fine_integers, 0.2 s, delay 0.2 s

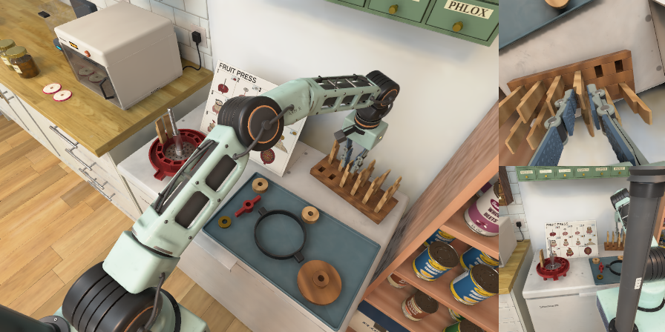R 686 -212 132, 7 -2 -100, 28 96 0, 21. Base. Camera 27 -236 815, 55 32 -77, 51 -86 1
68620,-21200,13154,4392,30399,-165,2053,0,0,0

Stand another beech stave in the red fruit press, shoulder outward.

68686,-21159,13206,4396,30401,-167,0,-10,18,0
